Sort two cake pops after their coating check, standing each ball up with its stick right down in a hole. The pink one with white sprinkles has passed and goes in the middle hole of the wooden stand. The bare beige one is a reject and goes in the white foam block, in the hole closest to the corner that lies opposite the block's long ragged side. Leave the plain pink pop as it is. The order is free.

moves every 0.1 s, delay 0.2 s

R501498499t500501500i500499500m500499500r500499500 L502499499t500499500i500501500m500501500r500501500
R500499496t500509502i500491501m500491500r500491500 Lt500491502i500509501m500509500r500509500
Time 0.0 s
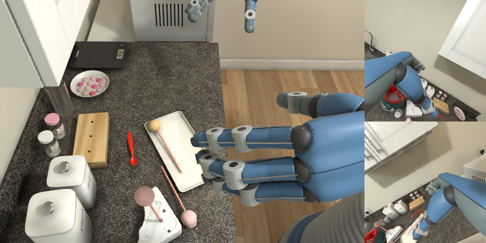C551 R526631457460552425412502548154t526483696i537667699m507668700r478668694e619513446 L524594327442552563578514561154t526517696i537333699m507332700r478331694e630536210

R499501492499500501500t500512502i500487501m500488500r500488500 Lt500488501i500513501m500512500r500512500
R498504484499501501500t500515501i500487500m500488500r500488500 L501498500t500485501i500513500m500512500r500512500
R496506478498501501500t500511500i500488500m500488500r500488500 Lt500488500i500512500m500512500r500512500
R494508470498502502500t500509499i500488500m500488500r500488500 Lt500488500i500512500m500512500r500512500
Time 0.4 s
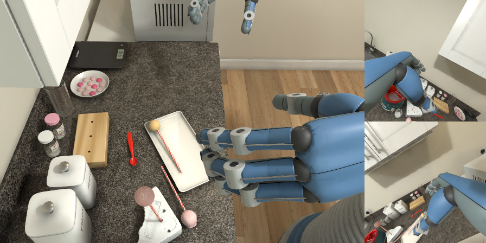C551 R525631455460552424412502548137t527494698i537655700m507657700r478658694e619513446 L524594327442552563578513561136t527506698i537345700m507343700r478342694e630536210

R493509465497502502500t500510500i500487500m500488500r500488500 Lt500488500i500513500m500512500r500512500
R492511460497502502500t500512500i500488500m500488500r500488500e482511481 Lt500488500i500512500m500512500r500512500
R491512458497502502500t500512500i500488500m500488500r500488500e481513478 L502498499t500489500i500512500m500512500r500512500
R491513457497502502500t500510500i500488500m500488500r500488500e479515477 Lt500491500i500512500m500512500r500512500
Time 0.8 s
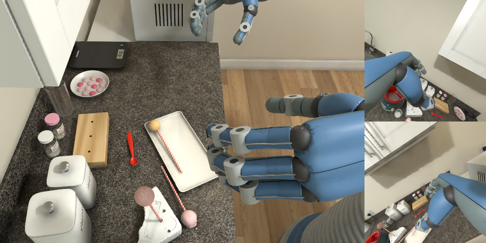C551 R522635445457549424413501550106t527508698i537638700m507642700r478642694e617515442 L524594327442552563578513561104t527490698i537362700m507358700r478358694e630536210

R491513457496502502500t500509500i500488500m500488500r500488500e480516479 Lt500491500i500512500m500512500r500512500
R491513457496502502500t500510500i500488500m500488500r500488500 Lt500491500i500512500m500512500r500512500
R490513457496502503500t500509500i500488500m500488500r500488500 Lt500491500i500512500m500512500r500512500
R491514457497502502500t500509500i500490500m500488500r500488500 Lt500491500i500505500m500512500r500512500
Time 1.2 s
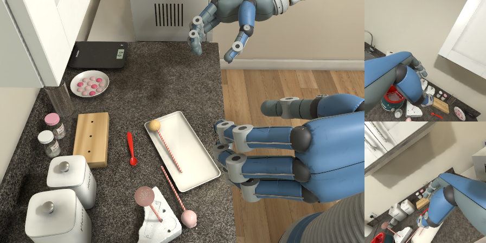C551 R518639430454545423415501552077t527521698i537622700m507626700r478626694e611518434 L524594327442552563578513561075t527478698i537378700m507375700r478374694e630535210

R491513457496502502500t500510500i500495500m500495500r500495500e482519476 Lt500490500i500505500m500505500r500505500
R491513458496502502500t500510500i500497500m500495500r500495500e482519474 Lt500496500i500501500m499500500r500504500
R490512458496502503500t500502500i500497500m500498500e482521474 Lt500494499i500507499m500503499
R490513458497502502500t501511498i500491499m500493499e484521475 Lt500497500i500502500m500503500
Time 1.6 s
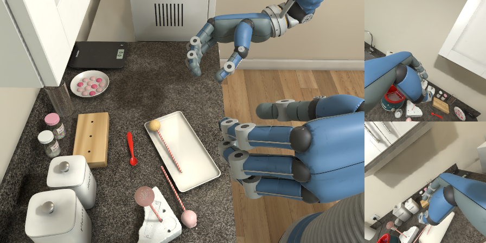C551 R514644415450540423416501555053t527534698i537611700m507614700r478614694e605523426 L524594327442552563578513561053t527466698i537387700m507386700r478386694e630535210

R490513458497502502500t500504500i500498500m500499500e485521475 Lt500492499i500504500m500502500
R491513458496502502500t501514498i500495499m500496499e486521475 Lt501481496i500509498m500505499
R491513458496501503500t499498501i500505501m500501501e485522481 Lt500497500i500501500m500502500
R491513458496502502500m500501500e485521496 Lt499506502i500495501m500499501
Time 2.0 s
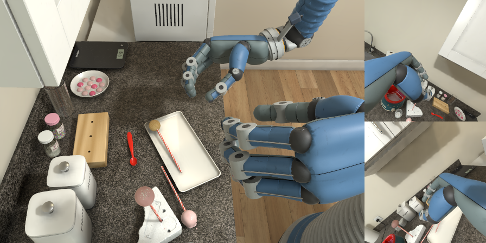C551 R510649399447536423418501557039t527542698i537605699m507609699r478611694e601529417 L524594327442552563578513561042t527459697i537392699m507389699r478388694e630535210

R491513458496502502500e485520498 Lm500498501
R490512459496502502500m500501500e484521503
R491513459497501502500e482524503 Lt500502500
R489513459497501503500e482526499
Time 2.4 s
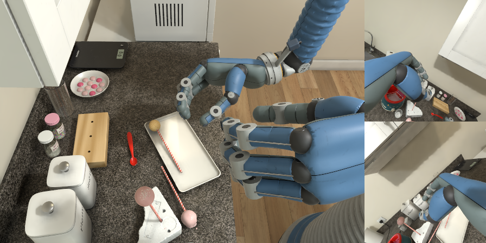C551 R506654384444530423420501559043t526541698i537609700m507610699r478611694e596536412 L524594327442552563578513561044t526460698i537390700m507390700r478388694e630536210

R489514459497502502500e483528495
R488516460496502502500e481532500
R487517461496502502500e481535500
R485520464496501502500e481538493
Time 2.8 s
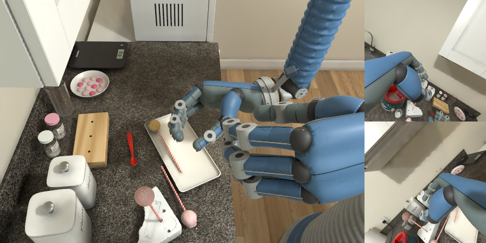C551 R501659369441526424421500561044t526540698i537609700m507610700r478611694e591544411 L524594327442552563578513561046t526461698i537390700m507390700r478388694e630535210

R483521465497501502500e482541490
R483522468497501502500e480544501
R482522471497502502500e482544502
R483521477497502502500
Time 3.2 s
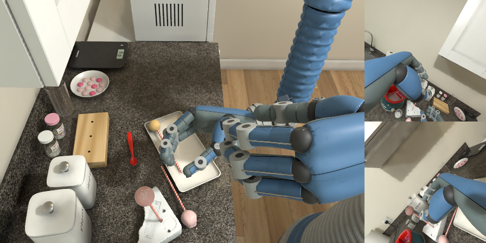C551 R495666355439521424422501563044t526540698i537609700m507610700r478611694e585555409 L524593327442552563578513561046t526461698i537390700m507390700r478388694e630535210

R485518481
R490514485498501501500
R493510490e493523500
R496506494499501500500e494518505
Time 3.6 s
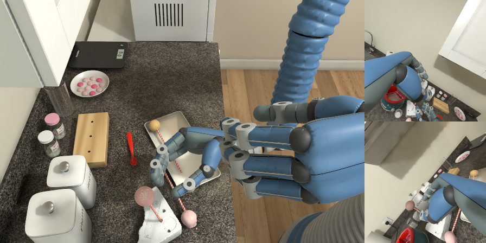C551 R488674346437516424423501564044t526540698i537609700m507610700r478611694e580569408 L524594327442552563578513561046t526461698i537390700m507390700r478388694e630535210

hold
hold
R501498502
hold
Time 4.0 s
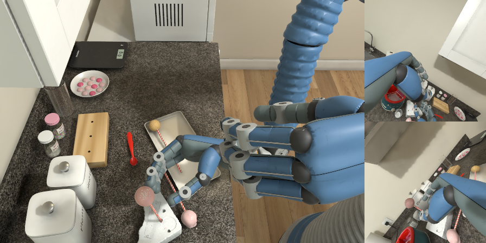C551 R487677343436515425424502565044t526540698i537609700m507610700r478611694e578575408 L524594327442552563578513561046t526461698i537390700m507390700r478388694e630535210

hold
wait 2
R501497503 L503497503
R502496503
hold
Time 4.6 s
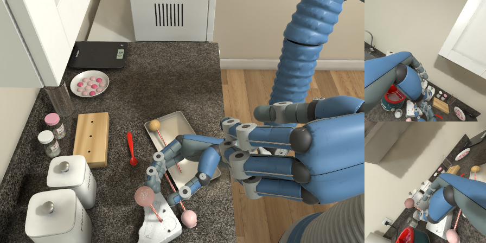C551 R487677344436515425424502565044t526540698i537609700m507610700r478611694e578575408 L524594327442552563578513561046t526461698i537390700m507390700r478388694e630535210

hold
hold
R496500495t500504500i500496500m500498500r500497500
R491502489t500512500i500487500m500489500r500489500
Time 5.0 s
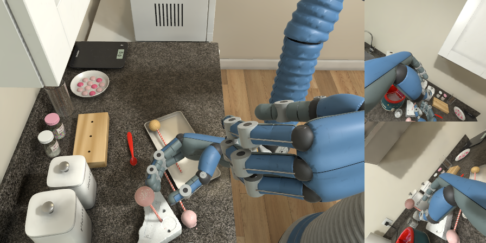C551 R487676344436515425424502565044t526540698i537609700m507610700r478611694e578574409 L524593327442552563578513561046t526461698i537390700m507390700r478388694e630535210

R486503484t500512500m500488500r500488500
R485503484t500505500m500495500r500495500
R486503485m500499500r500496500e496519499
R489502486t500503499i500497499m500499500e494521507
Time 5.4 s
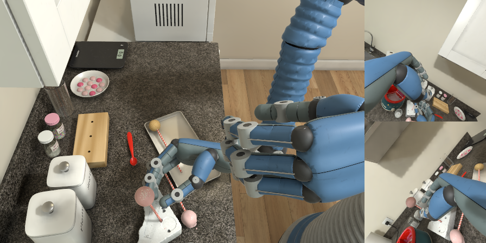C551 R483677340436515425424502565021t526551698i537597700m507599700r478600694e578576407 L524593327442552563578513561046t526461698i537390700m507390700r478388694e630535210

R493501492t500503500i500500499m500496500e495516509
R498500497t500503499i500499499m500499499e497510505
Rt500499500i500501500m500499500
Rt500504500i500498501m500496500r500496500
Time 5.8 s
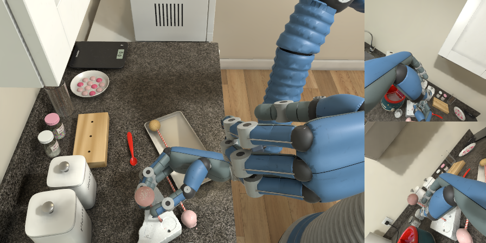C551 R479679335436515425424502565017t527553698i537595699m507597700r478597694e576581408 L524593327442552563578513561046t526461698i537390700m507390700r478388694e630535210

Rt500503500i500497500r500495500
Rt500504500i500495500m500495500r500495500
Rt500504500i500495500m500495500r500495500
Ri500496500m500495500r500495500
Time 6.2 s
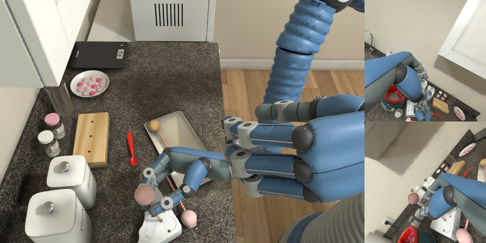C551 R479679335436516425424502565011t527556698i537593700m507593699r478593694e576581409 L524593327442552563578513561046t526461698i537390700m507390700r478388694e630535210

Rt500504500i500495500m500495500r500494500
Rt499504500i500495500m500495500
Rt499504500i500495500m500496500
Rt500501499i500499499m500500499r500496500
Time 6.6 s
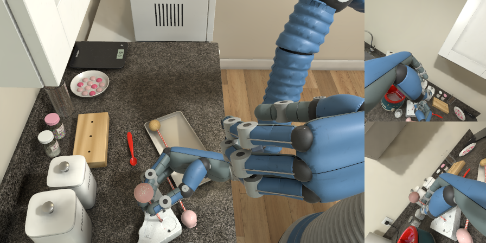C551 R479679335436516425424502565001t527561698i537588700m507587700r478586694e576581409 L524593327442552563578513561046t526461698i537390700m507390700r478388694e630535210

Rt501504498i500498498m500501499
Rt501506498i500497499
Ri500497499r500498499
Rt500504499m500499500
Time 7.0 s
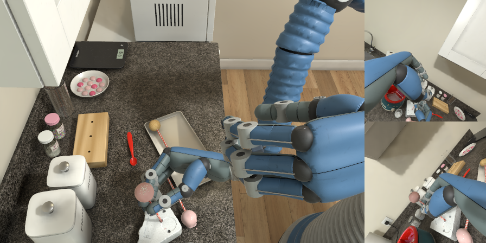C551 R479679335436516425424502565000t527562697i537586699m507586699r478583694e576581409 L524593327442552563578513561046t526461698i537390700m507390700r478388694e630535210

Rt500504499
hold
hold
Rt500502500i500499500
Rt500499500i500500501r500500501
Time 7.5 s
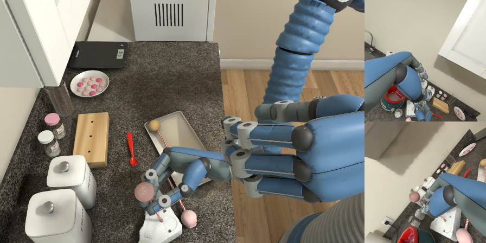C551 R479679335436516425424502565000t527562698i537586699m507585699r478582694e576581409 L524593327442552563578513561046t526461698i537390700m507390700r478388694e630535210

Rt500499500i500501500m500502500r500502500
Rt500497499i500503499m500504500r500503500
Rt500496500i500505500m500505500r500504499
Rt500492500i500509500m500509500r500511500
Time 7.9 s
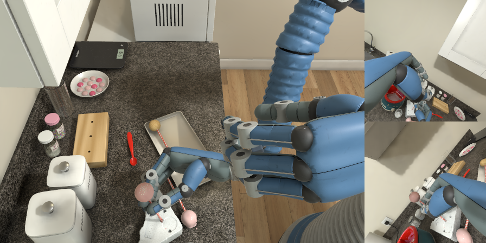C551 R479679335436516425424502565000t527561698i537586700m507586699r478583694e576581409 L524593327442552563578513561046t526461698i537390700m507390700r478388694e630535210

Rt500492500i500509500m500510500r500515500
Rm500507501
hold
Rt500499501
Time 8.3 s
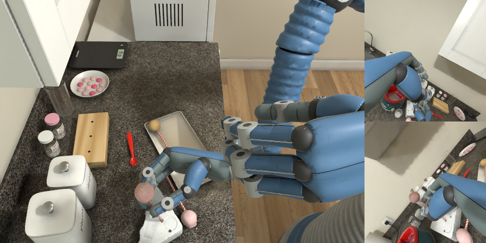C551 R479679335436516425424502565018t527553697i537597699m507597699r478597694e576581409 L524593327442552563578513561046t526461698i537390700m507390700r478388694e630535210

Ri500501500m500501500
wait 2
R502498504498500500500t500503499m500499500r500497500
R504498506497500499500t500506499i500498500
R504498507496500499500t500502500i500501500m499500500
R504497506496500499500t500503500i500499500m500499500
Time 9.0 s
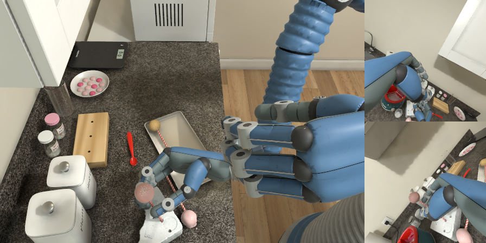C551 R479679335436515425424502565022t527551698i537599699m507599699r478599694e576581409 L524593327442552563578513561046t526461698i537390700m507390700r478388694e630535210

R503497504t500499500i500498500m500498500
Rt500502500i500499500m500499500
Rt500498500i500499500m500499500
Rt500503500i500497500m500496500r500496500
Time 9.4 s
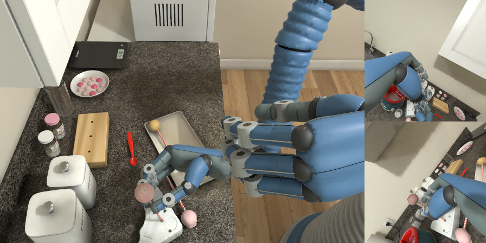C551 R480678337436513424424506565017t527555698i537598699m507597699r478597694e576581411 L524593327442552563578513561046t526461698i537390700m507390700r478388694e630535210

Rt500504500i500496500m500495500r500495500
Ri500496500m500495500r500495500
Rt499504500i500496500m500495500r500495500
Rt499504500i500496500m500495500r500495500
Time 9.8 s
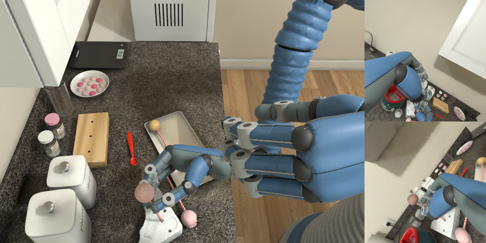C551 R480678337436513424424506565011t527557698i537594699m507594700r478594694e576581411 L524593327442552563578513561046t526461698i537390700m507390700r478388694e630535210

Rt500504500i500496500m500495500r500495500
Rt500500499i500501500m500499500r500496500
Rt500503498i500499499
Rt500506498i500498499m500499499
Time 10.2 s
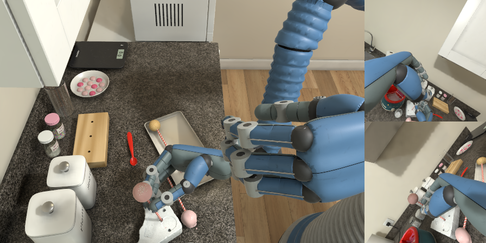C551 R480678337436513424424506565003t526560698i537590700m507588700r478587694e576581411 L524593327442552563578513561046t526461698i537390700m507390700r478388694e630535210

hold
hold
Ri500497499
hold
hold
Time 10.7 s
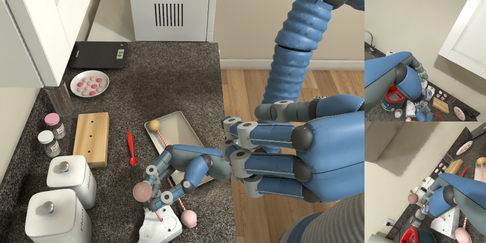C551 R480678337436513424424506565002t526562697i537591699m507588700r478585694e576581411 L524593327442552563578513561046t526461698i537390700m507390700r478388694e630535210

R499490501
R498482501
R496473501
R495471502
R492471508500501501500
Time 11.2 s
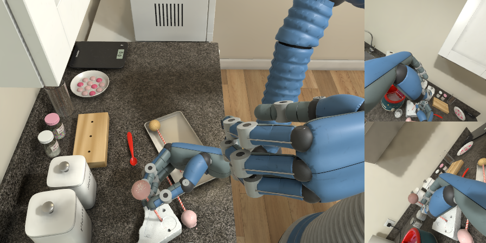C551 R479675337436512424424506565002t526562697i537590699m507588700r478585694e576580412 L524593327442552563578513561046t526461698i537390700m507390700r478388694e630535210

R486471517500502502500
R479475531500504503500
R472479542500505504500
R467487549500505505500
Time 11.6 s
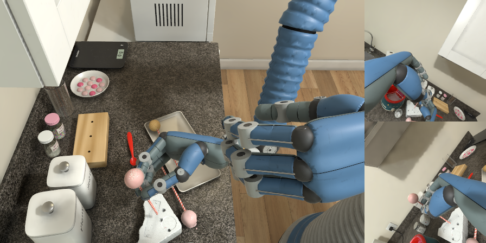C551 R475665340434512425425505566002t526562697i537590699m507588700r478585694e577572414 L524593327442552563578513561046t526461698i537390700m507390700r478388694e630535210

R465492552500505505500e495513517
R464497552501506505500e494519516
R464498553501507504500e494520515
R465498553501507504500e493524516
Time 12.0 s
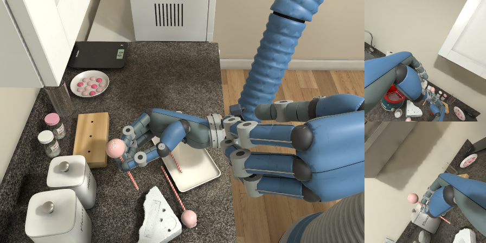C551 R463661357430509429429501571002t526562697i537590699m507588700r478585694e577572422 L524593327442552563578513561046t526461698i537390700m507390700r478388694e630535210

R465497553500507505500e494525515
R465498554500507504500e494526514
R465498553500507504500
R464497553500507504500t501504499m501498498
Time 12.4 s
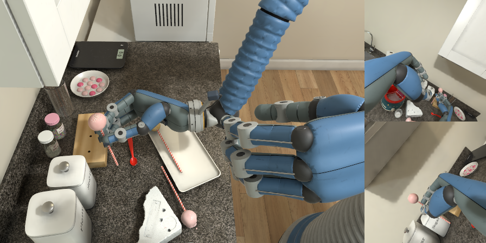C551 R449661376425505434434497575001t526562697i537590699m507588700r478585694e575577428 L524593327442552563578513561046t526461698i537390700m507390700r478388694e630535210

R465498552501507504500
R467500550501507504500
R471502546501507503500
R479510534500506502500
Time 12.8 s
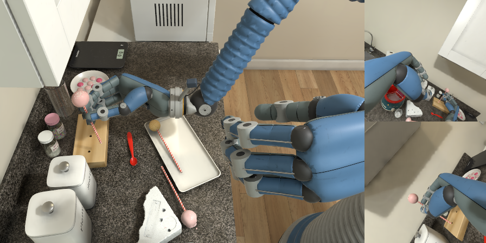C551 R435660394420501439440493579001t527562697i537590699m507588699r478585694e574585434 L524593327442552563578513561046t526461698i537390700m507390700r478388694e630535210

R487518523
R494522512
R499521506
R501513501
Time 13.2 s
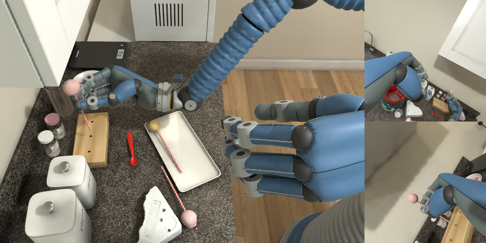C551 R427665406418499443443491582001t527562697i537590699m508588699r478585694e573596437 L524593327442552563578513561046t526461698i537390700m507390700r478388694e631535210

hold
hold
hold
hold
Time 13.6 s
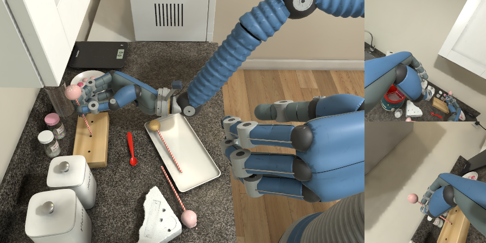C551 R427670407417499444444491583001t527562697i537590699m508588699r478585694e573602436 L524593327442552563578513561046t526461698i537390700m507390700r478388694e631535210

R502498501
hold
R502499502500500502500
R502501503499500504500m500499500
R502503503498500505500
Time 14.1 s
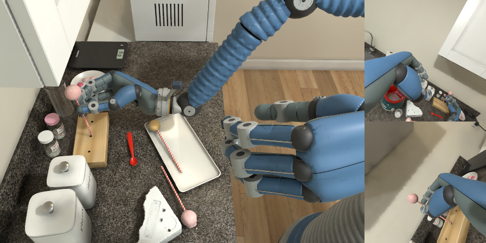C551 R427670407417499444445492583001t527562697i537590699m508588699r478585694e573602436 L524593327442552563578513561046t526461698i537390700m507390700r478388694e631535210

R502504502
R502502501
R502500501
hold
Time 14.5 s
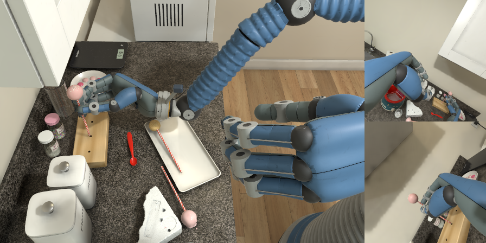C551 R427671407417494444445490583001t527562697i537590699m507588699r478585694e573607436 L524593327442552563578513561046t526461698i537390700m507390700r478388694e631535210

R502499501
hold
hold
hold
hold
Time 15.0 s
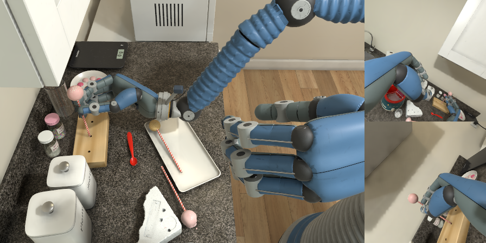C551 R427671407417494444445490583001t527562697i537590699m507588699r478585694e573607436 L524593327442552563578513561046t526461698i537390700m507390700r478388694e631535210

R503497501
hold
hold
hold
hold
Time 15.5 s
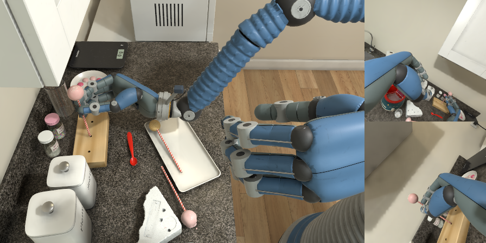C551 R427671407417494445445490583001t527562697i537590699m507588699r478585694e573607436 L524593327442552563578513561046t526461698i537390700m507390700r478388694e631535210

R502499500
hold
R503499501
hold
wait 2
